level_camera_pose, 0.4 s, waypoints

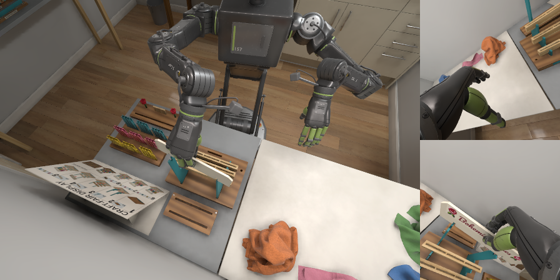R -71 519 210, -3 100 -7, -37 -7 -93, 2, tips 15 37 125, 23 55 126, 6 53 125, -10 42 58, -22 41 53. L 325 641 375, 0 100 0, 21 0 98, 96, tips 15 12 123, 21 -106 124, 4 -106 125, -13 -107 122, -28 -104 102. Base. Camera 876, -3 88 47, 100 3 0
R482630303497600493463493407002t500500500i500500500m500500500r500500500l500500500 L581660344500600500521500598096t500500500i500500500m500500500r500500500l500500500 B500500500

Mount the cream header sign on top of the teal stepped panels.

R482630303497600493463493407000t499507497i500497499m500495498r500499501
